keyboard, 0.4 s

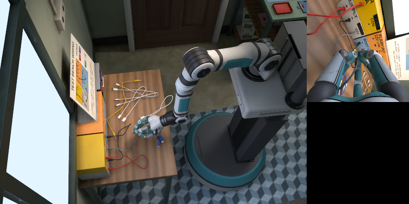R -93 1452 655, -88 45 -15, -25 -17 95, 5, tips 0 -11 146, 10 -3 146, 6 8 146, -6 9 147, -11 -4 146. Base. Camera 2360, 0 87 50, 100 0 0

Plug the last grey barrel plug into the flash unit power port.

> a72 r10 w7 k23 e11 j2 x5
